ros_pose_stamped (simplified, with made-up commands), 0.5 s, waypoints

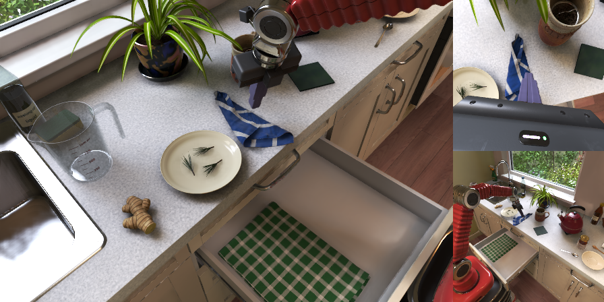R 684 85 351, 31 -12 -94, -41 -91 -2, 0. Camera 292 552 882, 48 -44 -76, -73 -68 -7
pose: {position: {x: 0.6840, y: 0.0853, z: 0.3506}, orientation: {x: 0.963, y: -0.210, z: 0.164, w: 0.024}}
gripper: {position: 0.0000}

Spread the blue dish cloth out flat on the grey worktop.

pose: {position: {x: 0.6856, y: 0.0880, z: 0.3269}, orientation: {x: 0.964, y: -0.209, z: 0.165, w: 0.024}}
gripper: {position: 0.0004}
